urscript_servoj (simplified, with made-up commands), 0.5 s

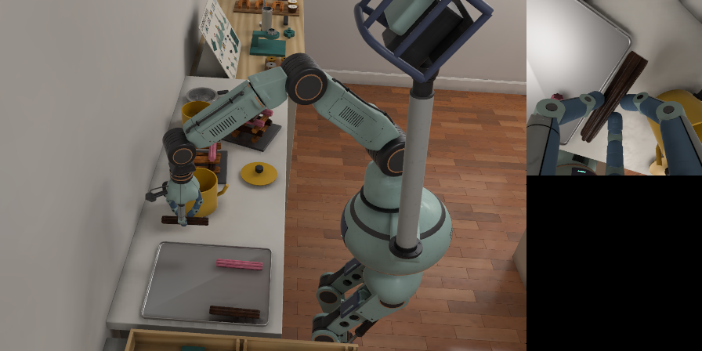R joints -26 37 79 -8 59 110, 516 240 970, 1 -7 -100, 18 -98 7, 19, tips 0 -22 146, 13 9 145, -13 9 146. Torso joints 284. Base. Camera 134 1317 2036, 12 -77 -63, -98 -19 5
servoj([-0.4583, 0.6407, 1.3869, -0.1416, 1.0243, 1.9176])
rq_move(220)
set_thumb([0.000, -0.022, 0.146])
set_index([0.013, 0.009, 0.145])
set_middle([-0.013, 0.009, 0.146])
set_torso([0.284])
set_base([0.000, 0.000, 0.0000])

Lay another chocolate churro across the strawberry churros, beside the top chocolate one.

servoj([-0.2746, 0.5475, 1.4666, -0.1798, 1.0237, 1.7436])
rq_move(246)
set_thumb([0.000, -0.019, 0.146])
set_index([0.012, 0.007, 0.144])
set_middle([-0.011, 0.006, 0.144])
